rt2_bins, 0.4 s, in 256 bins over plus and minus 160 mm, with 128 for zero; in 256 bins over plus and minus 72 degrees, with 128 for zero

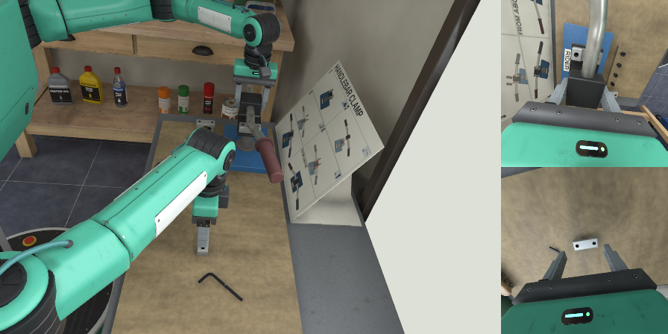R 586 -187 82, -1 0 -100, 0 100 0, 73. L 691 178 174, 0 1 -100, -100 4 0, 60. Base. Camera 588 -690 699, 11 75 -65, 99 -4 13

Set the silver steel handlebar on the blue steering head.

0 128 127 123 128 128 128 85 128 128 128 128 128 128 140 128 128 128
